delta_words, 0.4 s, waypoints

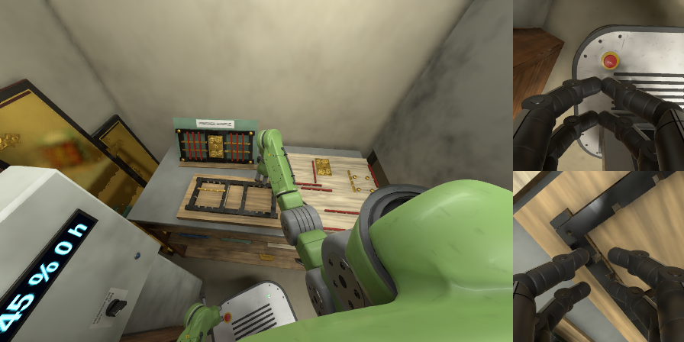R 45 662 484, -1 100 0, -63 0 -77, 17, tips 18 -16 146, 18 17 147, -18 17 146, -18 -16 146. L -194 1013 -20, 0 100 0, 92 0 38, 0, tips 18 9 146, 18 -4 146, -18 -6 146, -18 7 146. Base. Head -22 50. Camera 1505, 0 77 64, 100 0 0

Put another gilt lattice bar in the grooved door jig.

R right 168 down 1 away 14 cw 21 open 1t500501500i500500500m500500500r500500500 L right 0 tipaway 0t500497499i500504499m500504499r500497498 B500500500
